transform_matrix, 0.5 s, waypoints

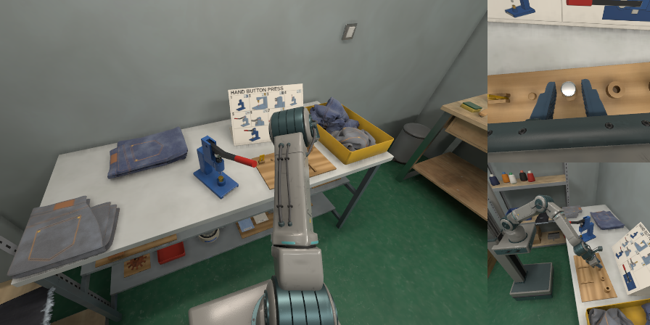R 716 -332 78, 62 3 -79, 5 -100 0, 34. Base. Head -18 43. Camera 2 124 745, 69 -22 -69, -31 -95 0
matrix: 0.784 0.054 0.618 0.716 0.043 -0.999 0.032 -0.332 0.619 0.001 -0.786 0.078; gripper: 0.034
base: 0.000 0.000 0.000
head: -0.313 0.756

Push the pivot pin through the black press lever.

matrix: 0.788 0.053 0.614 0.718 0.042 -0.999 0.033 -0.331 0.615 0.000 -0.789 0.073; gripper: 0.009
base: 0.000 0.000 -0.001
head: -0.316 0.756
